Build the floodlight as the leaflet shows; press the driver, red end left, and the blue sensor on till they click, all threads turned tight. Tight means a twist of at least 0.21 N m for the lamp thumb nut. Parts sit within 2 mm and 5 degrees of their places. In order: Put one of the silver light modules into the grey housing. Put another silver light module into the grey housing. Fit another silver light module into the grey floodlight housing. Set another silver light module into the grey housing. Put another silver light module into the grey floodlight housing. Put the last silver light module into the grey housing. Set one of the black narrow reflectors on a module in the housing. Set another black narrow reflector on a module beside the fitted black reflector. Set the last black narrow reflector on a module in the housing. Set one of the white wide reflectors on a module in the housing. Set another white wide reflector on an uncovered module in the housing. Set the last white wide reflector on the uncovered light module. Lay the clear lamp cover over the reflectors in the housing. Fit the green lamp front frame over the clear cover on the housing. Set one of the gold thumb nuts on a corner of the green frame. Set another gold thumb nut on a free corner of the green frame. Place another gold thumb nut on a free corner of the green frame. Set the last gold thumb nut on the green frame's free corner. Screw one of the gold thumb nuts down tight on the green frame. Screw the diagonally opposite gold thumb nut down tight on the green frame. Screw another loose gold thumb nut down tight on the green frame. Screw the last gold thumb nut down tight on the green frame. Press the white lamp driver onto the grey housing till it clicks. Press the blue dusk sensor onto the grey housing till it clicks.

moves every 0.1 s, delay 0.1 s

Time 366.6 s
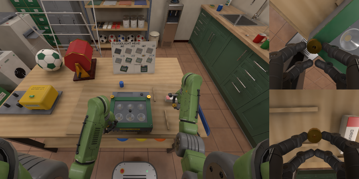C552 R575669346501600501500499600022t518482646i518520647m482507642r482493642e560630276 L465668310500600500570500571029t518522647i518477647m482490643r482510643e453626236 E500552

R454489465i499484494 L499496500t500506500i500495500m500485503r500515503
R454490465i499484494 L499493500m500489502r500511502
R455489466i499484494 L499488502m500494501r500506501
R456489465i499484494 L495485508i500501500
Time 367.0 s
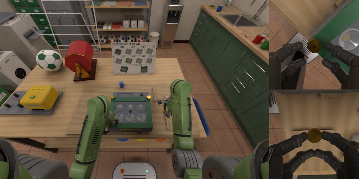C552 R556666332501600501500499600022t518482646i518520647m482507642r482493642e554630261 L465667310500600500570500571042t518528647i518471647m482474646r482526646e453627237 E500552

R457490463i499484494 L490484516
R460494465i499484494 L484488527m500499500
R464498470i499484494 L480494535r500501500
R475503479i499484494 L475499540m500499500
